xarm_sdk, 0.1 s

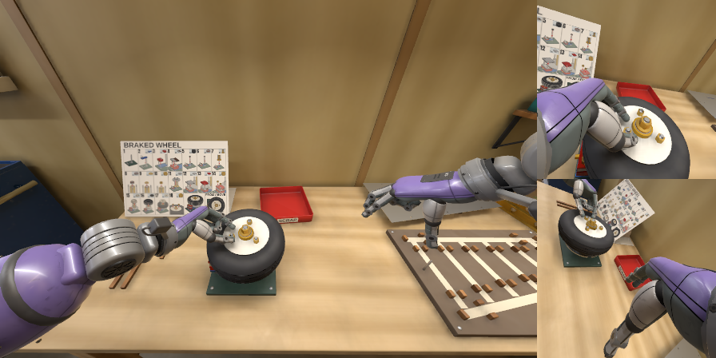R 416 -266 1070, 0 0 -100, 70 71 0, 96, tips 15 -12 123, 23 106 124, 6 106 125, -10 40 66. L 456 96 998, 9 -76 -64, -99 -12 0, 12, tips 15 -28 124, 15 -68 126, 6 -43 74, -10 -40 66. Base. Head 0 34. Camera 165 0 1358, 83 0 -56, 0 -100 0
right.set_servo_cartesian([416.1, -265.7, 1069.9, 179.9, 0.2, 135.2])
right.set_gripper_position(850)
right.move_thumb(15.3, -12.2, 122.9)
right.move_index(23.5, 106.0, 124.1)
right.move_middle(6.2, 106.4, 125.5)
right.move_ring(-9.7, 40.5, 66.0)
left.set_servo_cartesian([456.2, 96.0, 997.5, 179.9, -49.9, -83.0])
left.set_gripper_position(106)
left.move_thumb(15.1, -28.5, 124.5)
left.move_index(15.3, -67.6, 126.0)
left.move_middle(6.3, -43.3, 74.5)
left.move_ring(-10.4, -40.0, 66.1)
base.move(0.0, 0.0, 0.0)
head.move(0.1, 34.4)

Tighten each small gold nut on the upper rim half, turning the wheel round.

right.set_servo_cartesian([416.1, -265.6, 1069.7, 179.9, 0.2, 135.2])
right.move_thumb(15.0, -12.0, 122.8)
right.move_index(23.4, 106.3, 124.5)
right.move_middle(6.7, 106.8, 125.3)
right.move_ring(-9.7, 40.5, 65.9)
left.set_servo_cartesian([455.2, 97.0, 990.5, 179.8, -49.9, -83.0])
left.set_gripper_position(104)
left.move_thumb(15.3, -28.7, 124.6)
left.move_index(15.2, -67.7, 126.0)
left.move_middle(6.2, -43.4, 74.6)
left.move_ring(-10.4, -39.9, 66.2)
base.move(0.1, -0.1, 0.0)
